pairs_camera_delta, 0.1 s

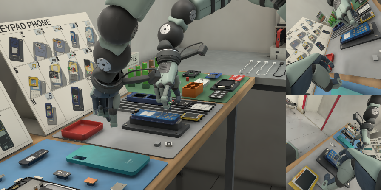R 80 31 1009, 21 96 18, -44 26 -86, 33, tips 13 8 92, 13 71 92, 5 37 62, -8 34 55. L -71 66 868, 2 96 28, 32 26 -91, 10, tips 14 -24 90, 15 -55 91, 5 -36 63, -8 -34 56. Base. Camera 354, -2 -96 -28

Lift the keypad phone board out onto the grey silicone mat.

R: position x=-36 y=+6 z=-18 rotation rx=-0.2 ry=-0.1 rz=+0.3 grip=+1 thumb thumb_x=+0 thumb_y=+0 thumb_z=+0 index index_x=+0 index_y=+0 index_z=+0 middle middle_x=+0 middle_y=+0 middle_z=+0 ring ring_x=+0 ring_y=+0 ring_z=+0 | L: position x=+0 y=+0 z=+0 grip=-1 thumb thumb_x=+0 thumb_y=+0 thumb_z=+0 index index_x=+0 index_y=+0 index_z=+0 middle middle_x=+0 middle_y=+0 middle_z=+0 ring ring_x=+0 ring_y=+0 ring_z=+0 | base forward=+0 left=+0 turn_left=+0.0
